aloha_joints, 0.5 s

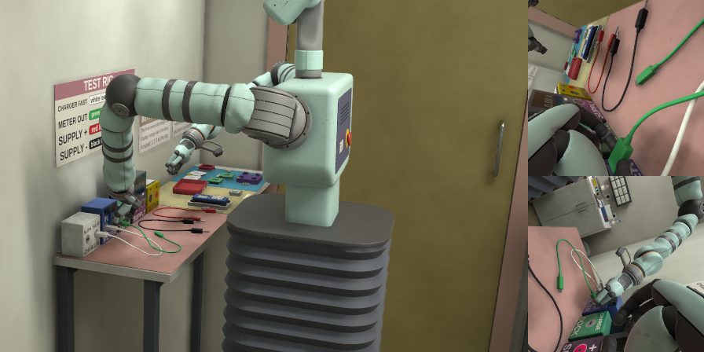R joints 61 84 -85 112 -24 25 50, 427 -217 133, 42 29 -86, -6 95 29, 7, tips 15 26 91, 15 54 92, 5 37 62. L joints 97 25 -126 85 25 1 47, 485 -19 36, 36 0 -93, 11 99 4, 7, tips 15 -25 91, 15 -51 91, 6 -38 52. Torso joints 335. Base. Camera -278 1605 651, 22 -94 -25, -97 -24 6
[1.698, 0.432, -2.193, 1.477, 0.438, 0.021, 0.813, 0.08, 0.015, -0.025, 0.091, 0.015, -0.051, 0.091, 0.006, -0.038, 0.052, 1.058, 1.460, -1.480, 1.961, -0.414, 0.443, 0.871, 0.08, 0.015, 0.026, 0.091, 0.015, 0.054, 0.092, 0.005, 0.037, 0.062, 0.335, 0.000, 0.000, 0.000]

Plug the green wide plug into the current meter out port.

[1.702, 0.422, -2.203, 1.454, 0.438, 0.043, 0.813, 0.00, 0.016, -0.037, 0.085, 0.017, -0.041, 0.086, 0.006, -0.038, 0.053, 1.058, 1.458, -1.480, 1.956, -0.414, 0.446, 0.871, 0.08, 0.015, 0.026, 0.091, 0.015, 0.054, 0.092, 0.005, 0.036, 0.062, 0.335, 0.000, 0.000, 0.000]
